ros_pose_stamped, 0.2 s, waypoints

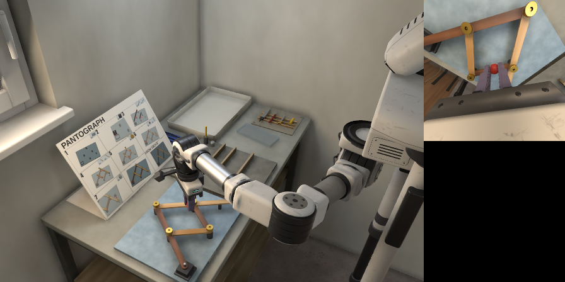R 673 221 103, 1 0 -100, 81 -59 1, 17. Camera 227 890 928, 39 -71 -59, -87 -48 1
pose: {position: {x: 0.6730, y: 0.2206, z: 0.1029}, orientation: {x: 0.890, y: 0.455, z: 0.002, w: 0.003}}
gripper: {position: 0.0170}

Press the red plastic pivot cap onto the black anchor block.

pose: {position: {x: 0.6473, y: 0.2691, z: 0.1009}, orientation: {x: 0.874, y: 0.486, z: 0.002, w: -0.002}}
gripper: {position: 0.0083}
